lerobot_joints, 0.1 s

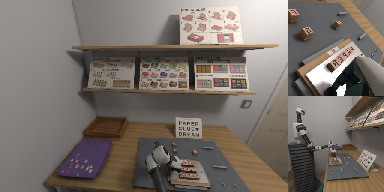R joints 15 -2 84 -40 -97 84, 439 -325 58, 0 -1 -100, 1 -100 1, 9, tips 13 30 124, 15 63 125, 6 45 63, -10 43 56, -22 42 51. Torso joints 456. Base. Camera 80 -27 757, 90 -24 -37, -26 -96 0
{"j1.pos": 15.2, "j2.pos": -1.9, "j3.pos": 84.2, "j4.pos": -39.7, "j5.pos": -97.3, "j6.pos": 84.1, "grip.pos": 9, "thumb_x.pos": 13.5, "thumb_y.pos": 30.0, "thumb_z.pos": 123.6, "index_x.pos": 15.2, "index_y.pos": 62.9, "index_z.pos": 125.1, "middle_x.pos": 6.2, "middle_y.pos": 44.6, "middle_z.pos": 63.1, "ring_x.pos": -10.1, "ring_y.pos": 43.3, "ring_z.pos": 55.8, "little_x.pos": -21.5, "little_y.pos": 41.9, "little_z.pos": 50.8, "t1.pos": 455.7, "forward.pos": 0.0, "left.pos": 0.0, "turn_left.pos": 0.0}

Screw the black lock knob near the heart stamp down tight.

{"j1.pos": 24.4, "j2.pos": -1.5, "j3.pos": 71.2, "j4.pos": -36.5, "j5.pos": -110.9, "j6.pos": 109.2, "grip.pos": 0, "thumb_x.pos": 17.5, "thumb_y.pos": 39.0, "thumb_z.pos": 121.6, "index_x.pos": 17.2, "index_y.pos": 51.9, "index_z.pos": 122.1, "middle_x.pos": 6.1, "middle_y.pos": 44.5, "middle_z.pos": 63.2, "ring_x.pos": -10.3, "ring_y.pos": 43.6, "ring_z.pos": 55.6, "little_x.pos": -21.1, "little_y.pos": 41.8, "little_z.pos": 50.8, "t1.pos": 455.7, "forward.pos": 0.0, "left.pos": 0.0, "turn_left.pos": 0.0}
